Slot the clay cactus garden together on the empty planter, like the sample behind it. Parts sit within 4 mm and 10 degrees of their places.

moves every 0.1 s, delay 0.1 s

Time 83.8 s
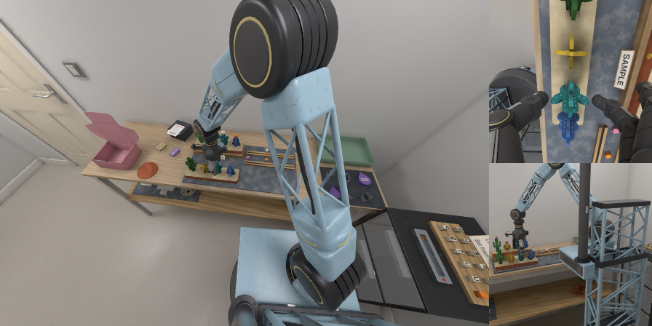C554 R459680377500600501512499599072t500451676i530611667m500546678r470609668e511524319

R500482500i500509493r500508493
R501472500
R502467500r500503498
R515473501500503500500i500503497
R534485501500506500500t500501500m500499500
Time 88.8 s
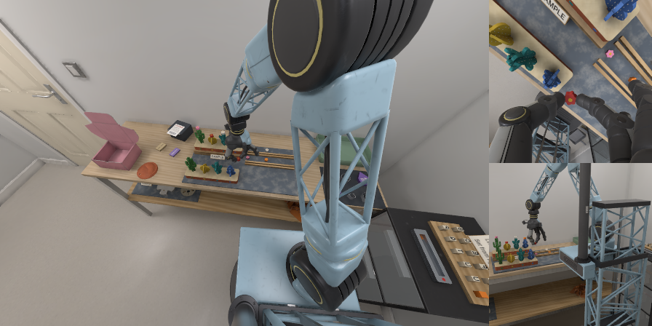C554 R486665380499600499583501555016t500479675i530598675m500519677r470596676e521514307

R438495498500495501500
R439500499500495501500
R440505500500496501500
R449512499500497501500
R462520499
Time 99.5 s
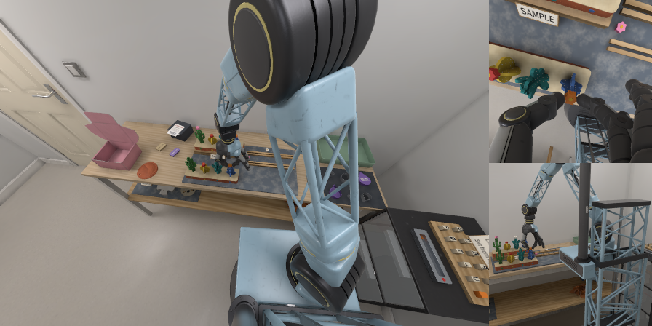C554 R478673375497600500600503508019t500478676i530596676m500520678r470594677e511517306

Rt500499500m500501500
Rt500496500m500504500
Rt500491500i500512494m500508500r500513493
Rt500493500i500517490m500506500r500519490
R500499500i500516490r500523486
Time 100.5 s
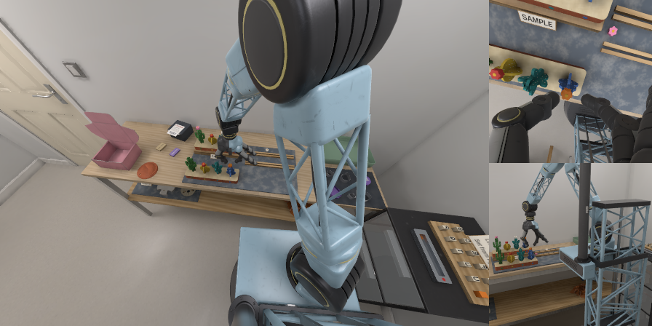C554 R481667377497600500600503507034t500470676i530622659m500528678r470620661e514515303

R542503536500505499500
R544512539500506499500e509511530
R543515539500506499500
R543518538500506499500
R542520537501506499500
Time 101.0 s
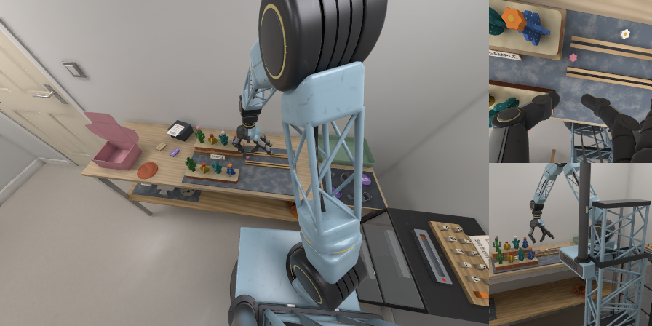C554 R503670397499600499600501498034t500470676i530624657m500528678r470624657e519519315

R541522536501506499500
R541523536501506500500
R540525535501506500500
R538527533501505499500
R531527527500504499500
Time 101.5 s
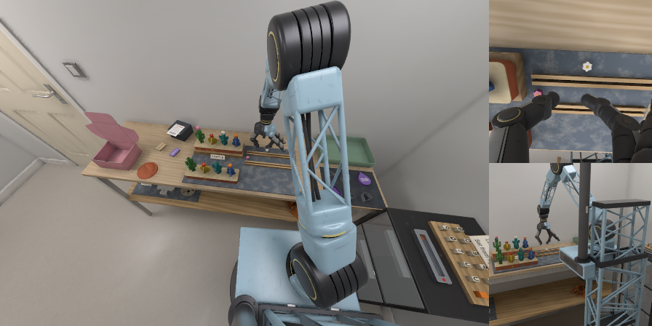C554 R525683417499600500599501487034t500470676i530624657m500528678r470624657e524530335

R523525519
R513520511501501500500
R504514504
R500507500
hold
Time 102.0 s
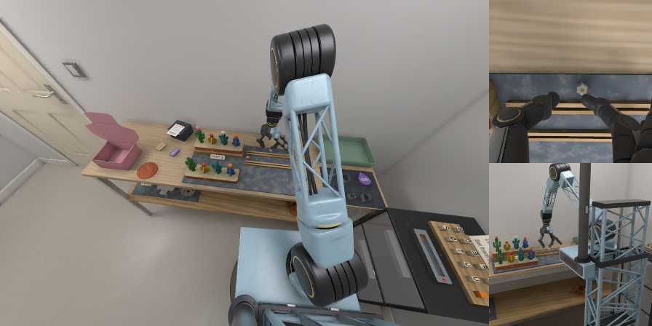C554 R533694425500600499599500484034t500470676i530624657m500528678r470624657e527540347

hold
hold
R506495501500505500500
R513491501500512500500
R520492502500519500500
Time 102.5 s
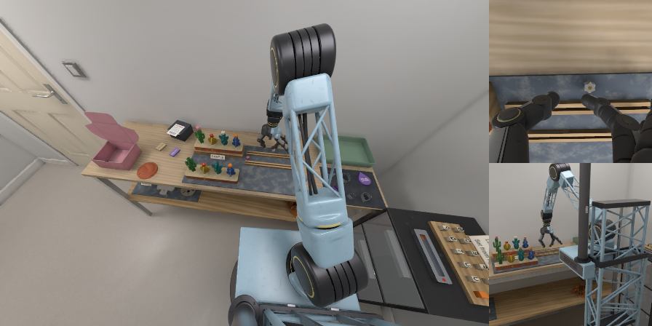C554 R535693425500600500598500479034t500470676i530624657m500528678r470624657e527540347

R523497502500523500500
R518505502500518500500
R511509501500510500500
R505507501
hold
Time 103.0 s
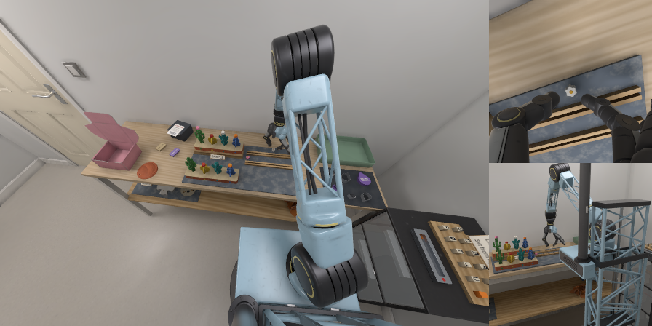C554 R544694426500600500587500451034t500470676i530624657m500528678r470624657e528541348

hold
hold
R500507500
R500513500t500502500m500498500
R500514500t500505500m500495500
R500511500
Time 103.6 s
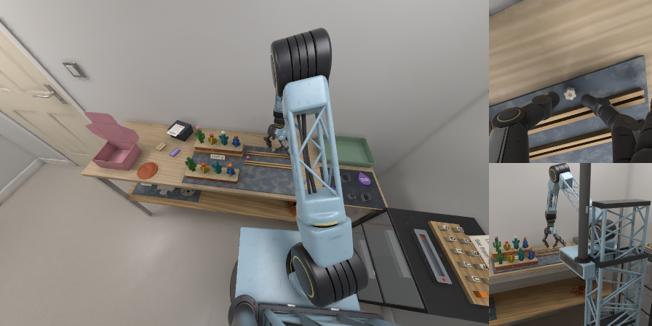C554 R544697426500600500587500451034t500470676i530624657m500528678r470624657e527543350

R500506499t500505500m500495500
Rt500505500m500495500
Rt500505500m500495500
Rt500502499m500498499
Rt500504499i500497503m500493498r500497503
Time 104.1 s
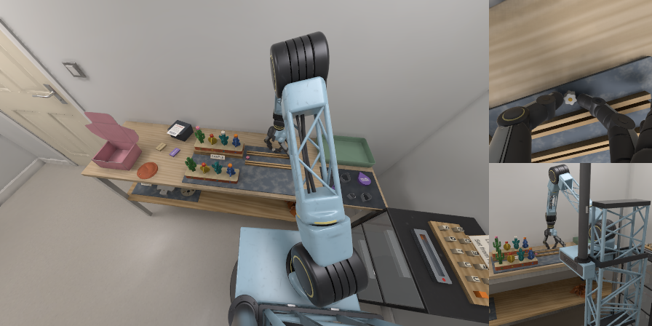C554 R544700426500600500587500451020t500477676i530624657m500520678r470624657e528544351

Rt500507498i500493506m500489496r500494505
R499499500t500507498m500488496r500493506
R498492499t500508497i500492506r500492506
R494483496i500492506r500492506
R482474489500498500500i500492506r500492506
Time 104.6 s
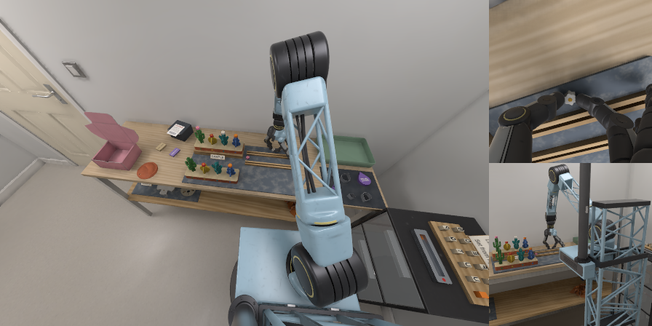C554 R543699426500600500587500451017t500478676i530617663m500518677r470618662e527544350

R469470482500496500500t500507498i500492505r500492505
R459470477500493500500i500492505r500492505
R454472473500491500500i500492505r500492505
R451474472499490500500i500492505r500492505
R449475471499489500500i500493504r500492505
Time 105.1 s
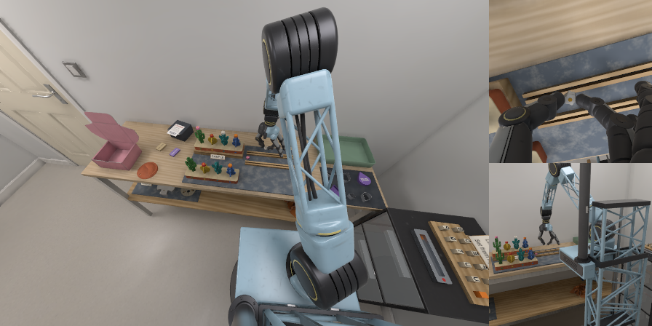C554 R526684416500600501592501460016t500479676i530606671m500518677r470606670e521531335

R449478471500488501500i500496502r500492504
R449479471500488501500
R449480471499488501500i500498500
R448481470499488501500i500498501r500498501
R448483470500488501500
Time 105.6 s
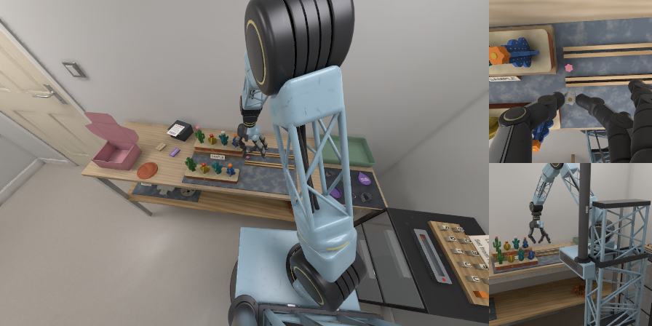C554 R499672400499600501598502481016t500479676i530599675m500518677r470596676e514522318

R448483470500489501500i500497501
R448485471499491500500
R449487471499492500500
R454491474499494501500
R463495479500496501500
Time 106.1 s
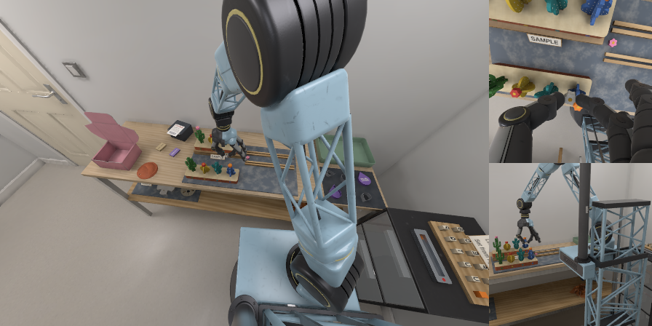C554 R471663383498600500600502500016t500479676i530595676m500518677r470595676e509517304

R477503487
R489508494
R497507498
hold
hold
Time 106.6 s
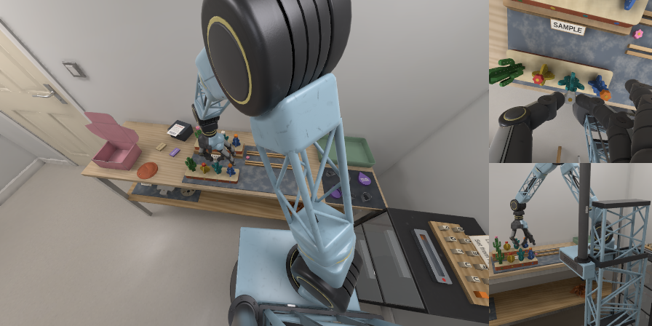C554 R460664376498600500600502504016t500479676i530595676m500518677r470595676e505518302

hold
R501500501
R501502502500499500500
R501504502500497500500
R500505502
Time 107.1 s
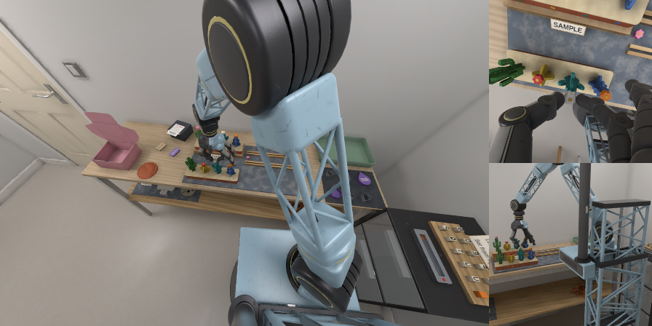C554 R460665377497600500600503504016t500479676i530595676m500518677r470595676e505518302

R500505501
R500505500
R500505499
R500504499
R500505500
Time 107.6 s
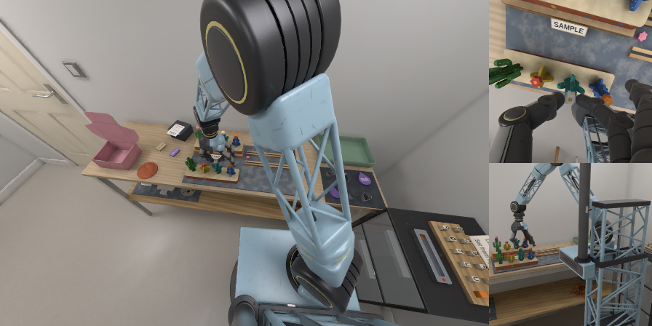C554 R460668377497600500600503506016t500479676i530595676m500518677r470595676e504519304

R501504500
R501502500
R500500500
hold
hold
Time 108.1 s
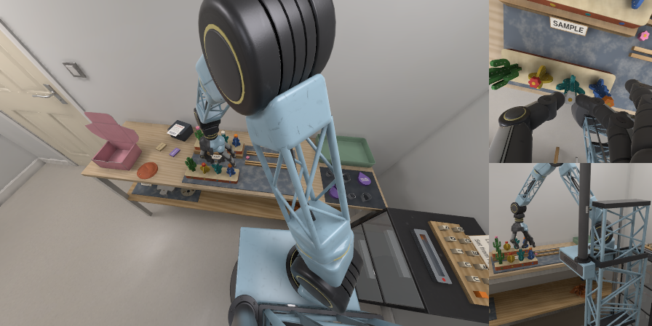C554 R460669377497600500600503506016t500479676i530595676m500518677r470595676e503520305

R500500500t500505498m500493498
R500501500t500501500m500498500
Rt500499500m500501500
hold
Rt500499500m500501500
Rt500499500
Rt500496500m500504500
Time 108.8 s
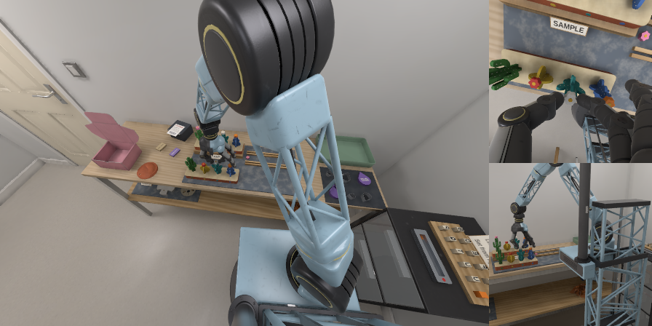C554 R460669377497600500600503506020t500477676i530595676m500520678r470595676e503520305

Rt500492500i500512494m500508500r500512494
Ri500520489r500517491
R501498500t500503500i500528482m500497500r500528481
R501492500t500505500m500495500
R501485500m500495500
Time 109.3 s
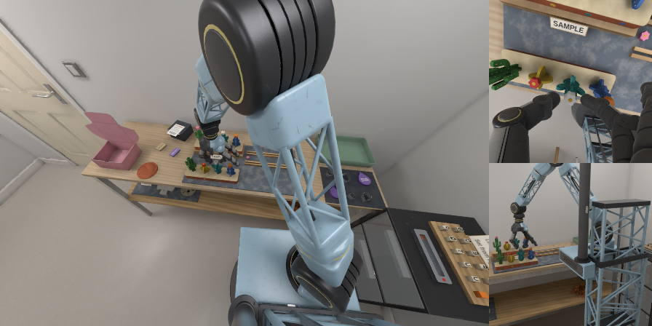C554 R460669377498600500600502506029t500472676i530618663m500525678r470616664e503520305

R505480503500499500500t500505500i500504496m500495500
R513482509500498500500t500505500m500495500
R527493520501494500500t500502499i500500499m500496499r500500501
R539505529503489500500t500506498i500499501m500492497r500495504
R544516532504486500500t500501500i500504496m500499500r500499500
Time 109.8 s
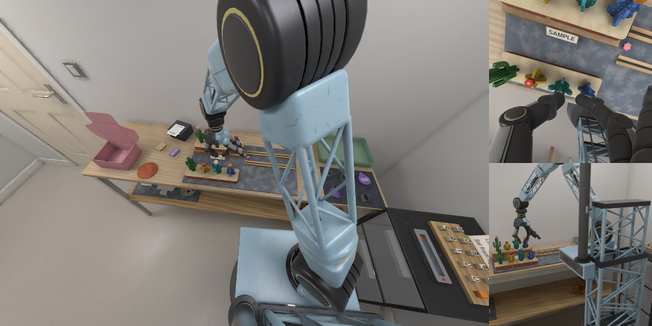C554 R468662383497600501599502513015t500479676i530620661m500518678r470625657e509517304

R544522532505484500500t500502500i500504496m500497500
R543527531505482500500t500504499i500500499m500495499r500501499
R543530530505483500500t500499500i500504496m500501500r500506495
R540532528505484501500t500499501i500505496m500503501r500505496
R536534525504486501500i500509492
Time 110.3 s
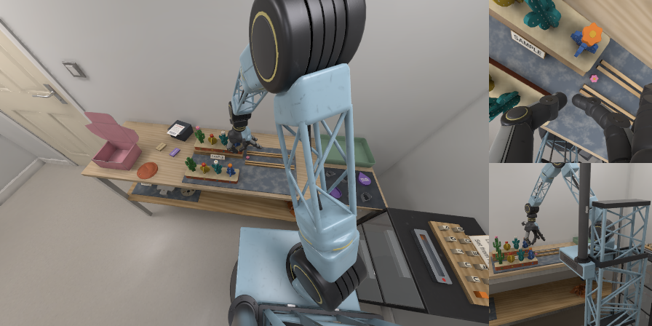C554 R491676401495600508590501543008t500482675i530618663m500513677r470620662e517521318

R529533520503490501500r500504497
R520529515503495501500i500504496
R510522507502498501500i500503497
R503515502
R501507500i500504496
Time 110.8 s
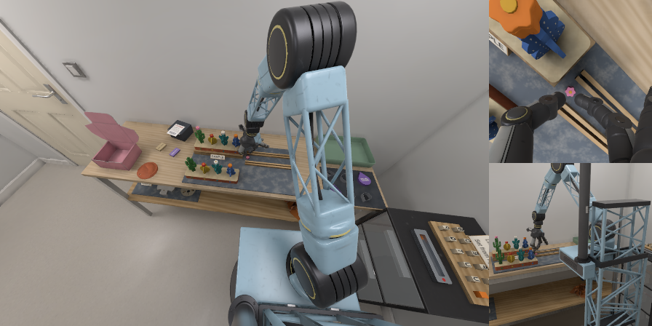C554 R502691409492599511583500555013t500480676i530622659m500517678r470623658e525529334

hold
R500500499
hold
R500501500
R500502500
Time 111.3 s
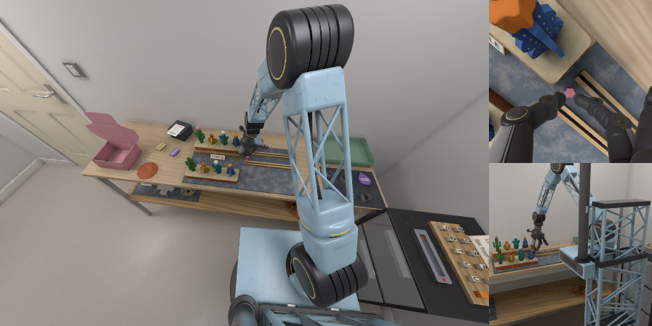C554 R502692409492599512584500555013t500480676i530622659m500517678r470623658e525530335

R500504500
R500506500
R500506500
R500505500
R500505500
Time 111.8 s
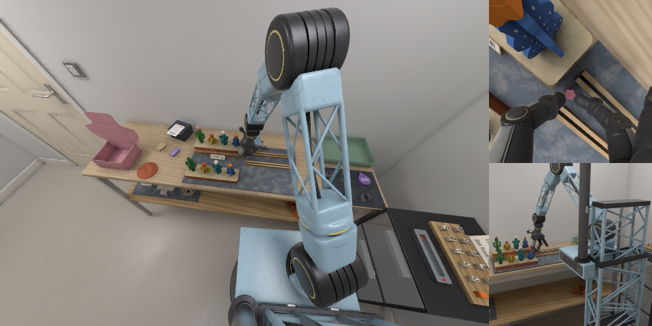C554 R502695409492599512584500555013t500480676i530622659m500517678r470623658e524531336

R500505500
R500505500
R500505500
R500505500
R500504500
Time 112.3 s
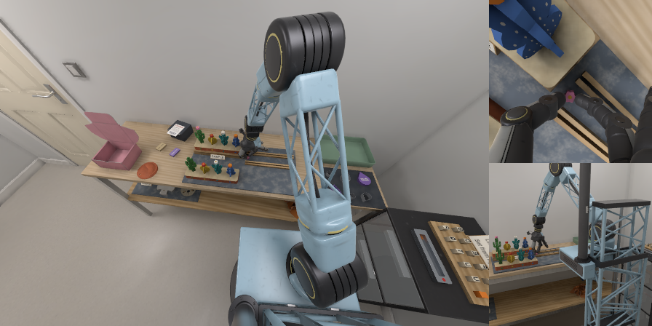C554 R502698409492599512584500555013t500480676i530622659m500517678r470623658e524533338

R500504499
Rt500501500
R500499500
hold
hold
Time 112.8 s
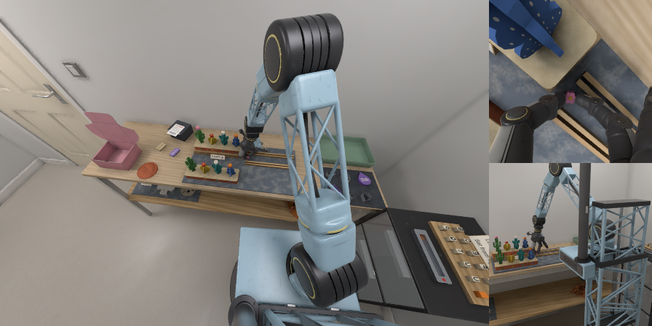C554 R502698409492599512584500555014t500480676i530622659m500518678r470623658e524534339

Rm500499500
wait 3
Rt500501499
R503500499m500498500
R507501499
R510501499
R510501499
R508501499t500501500
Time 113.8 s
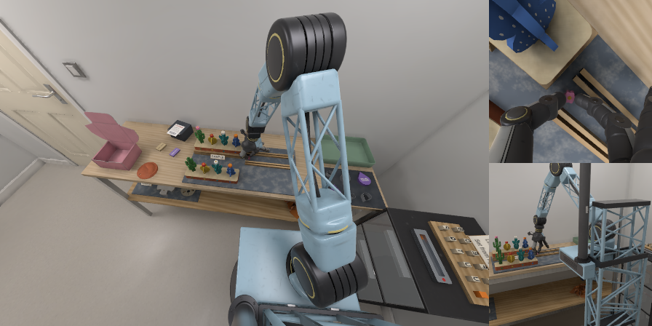C554 R504698409492599512584500555012t500481675i530622659m500516678r470623658e525533339

hold
R502501500
Rm500500499
hold
hold
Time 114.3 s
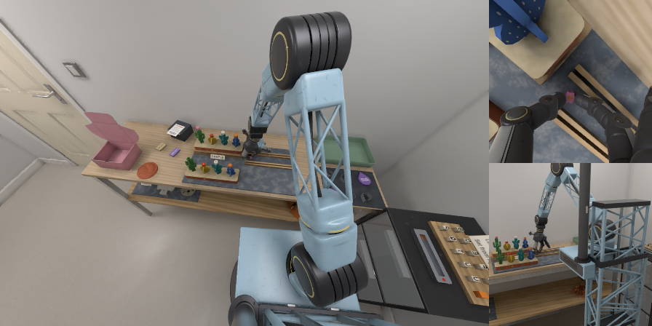C554 R506699409492599512584500555012t500481676i530622659m500517678r470623658e527533339

hold
R500494500
R500488500t500500501m500500501
R500485500
R500487500
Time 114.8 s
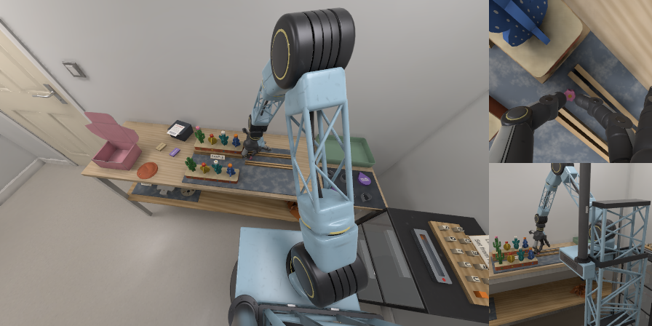C554 R506695409492599512584500555013t500481676i530622659m500517678r470623658e527532338

R500493500
hold
hold
R500497500498506499500t500499500
R500494500496512497500t500496500m500504500
